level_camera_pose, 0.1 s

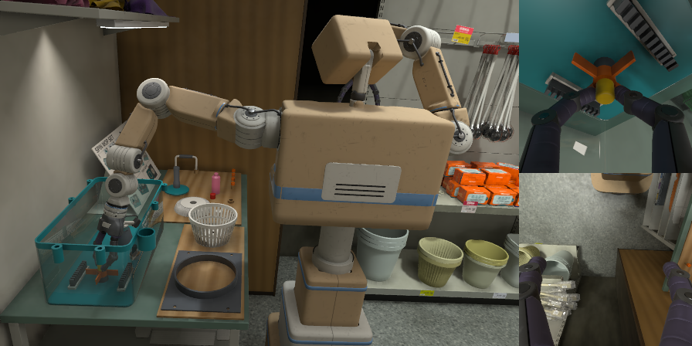R 381 236 1365, 0 100 0, -100 0 -4, 126, tips 0 -74 146, 0 74 147. L -398 653 880, -22 95 -24, 73 0 -68, 16, tips 0 16 145, 0 -16 146. Base. Camera 711, 3 37 93, 100 -7 0
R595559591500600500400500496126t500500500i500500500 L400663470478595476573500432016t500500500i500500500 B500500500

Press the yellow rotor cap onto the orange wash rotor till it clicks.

L400663470478595476573500432021t500504500i500496500
